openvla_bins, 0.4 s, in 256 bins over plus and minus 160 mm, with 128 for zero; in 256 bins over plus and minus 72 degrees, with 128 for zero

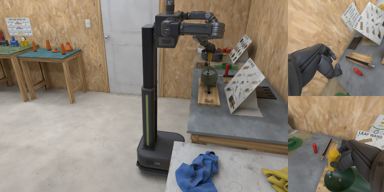R 546 -360 1737, 20 54 81, 94 13 -32, 12, tips 12 24 104, 12 59 105, 5 38 53, -9 36 47, -18 35 43. L 679 -544 1880, 18 94 29, -70 -8 71, 8, tips 15 -25 90, 15 -54 92, 5 -36 62, -8 -34 55, -18 -33 50. Base. Camera 1595, -3 -90 -43

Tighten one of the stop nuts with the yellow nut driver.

128 122 126 127 116 122 0 128 128 128 128 128 128 128 128 128 128 128 128 128 128 128 128 128 128 128 128 128 24 128 128 128 128 128 128 128 128 128 128 128 128 128 128 128 128 128 128
